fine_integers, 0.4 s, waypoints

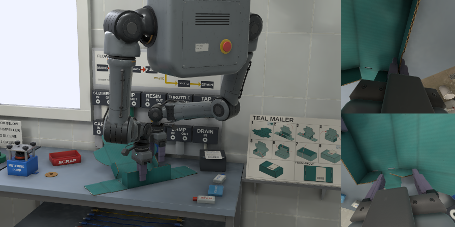R 455 -110 77, 2 0 -100, 100 3 2, 78. L 340 28 41, 0 0 -100, -100 -2 0, 8. Base. Camera -1215 853 731, 83 -51 -23, -53 -85 1
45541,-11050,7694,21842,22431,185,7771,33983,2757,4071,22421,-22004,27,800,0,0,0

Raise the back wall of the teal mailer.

41695,-11171,7637,21918,22476,27,7622,33791,2780,3516,22589,-21840,-55,0,-8,4,1
